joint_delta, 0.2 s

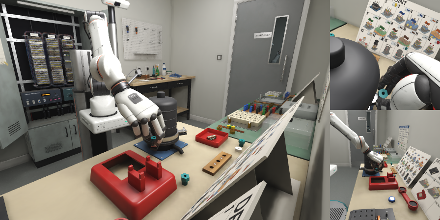R joints 16 16 108 38 40 -63, 658 -34 88, -4 27 -96, 99 10 -1, 16, tips 21 48 176, 35 85 178, 9 86 178, -14 61 80, -31 60 72. Torso joints 465. Base. Camera 1122 -361 361, -74 61 -29, 63 77 1

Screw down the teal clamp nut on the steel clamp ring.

R483472536499421606486t500501500i499499499m500499500r500500500l501500500 B500500500
